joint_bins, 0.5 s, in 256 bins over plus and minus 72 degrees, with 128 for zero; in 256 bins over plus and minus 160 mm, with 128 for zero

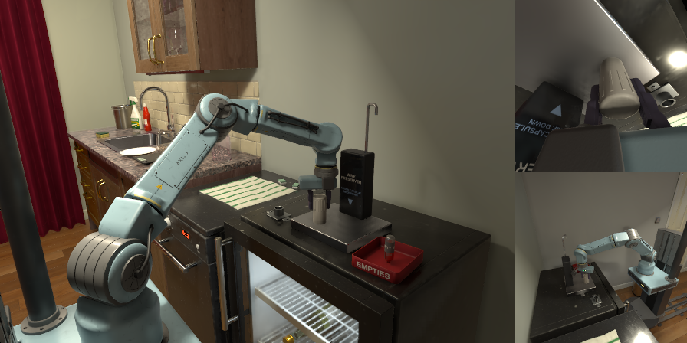R joints -28 52 -47 74 14 82 83, 673 42 83, -1 -1 -100, -80 60 0, 38. Torso joints 504. Base. Camera -49 -628 474, 56 78 -28, 80 -59 -4

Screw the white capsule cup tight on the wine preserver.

128 128 128 128 128 128 128 184 128 128 128 128
